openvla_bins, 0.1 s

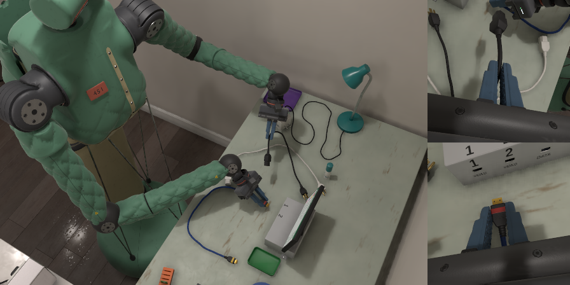R 194 233 1806, 63 70 33, -54 70 -46, 19. L 222 -26 1818, -13 95 28, -96 -19 19, 6. Camera 1663, -6 -57 -82

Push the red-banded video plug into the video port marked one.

137 128 126 128 127 126 0 128 128 128 128 128 128 0
